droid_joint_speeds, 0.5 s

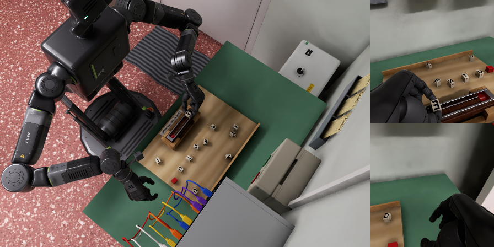R joints 72 68 -73 121 -139 65 -72, 517 -262 941, 31 43 -85, 81 -59 0, 19, tips 15 23 124, 15 71 125, 6 43 74, -10 40 66, -22 39 60. L joints 35 44 -42 133 31 -69 74, 429 87 908, 12 -51 -85, -99 -3 -12, 8, tips 15 -30 124, 16 -62 126, 7 -45 62, -10 -42 56, -22 -42 51. Torso joints 264. Base. Camera 724 -405 2246, -19 31 -93, 80 60 3

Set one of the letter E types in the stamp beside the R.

[0.00, 0.00, 0.00, 0.00, 0.00, 0.00, 0.00, 0.80, 0.000, 0.000, 0.000, 0.000, 0.000, 0.000, 0.000, 0.000, 0.000, 0.000, 0.000, 0.000, 0.000, 0.000, 0.000, 0.08, -0.03, 0.00, -0.08, 0.20, -0.10, -0.02, 1.00, 0.000, 0.000, 0.000, 0.000, 0.000, 0.000, 0.000, 0.000, 0.000, 0.000, 0.000, 0.000, 0.000, 0.000, 0.000, 0.000, 0.000, 0.000, 0.000]
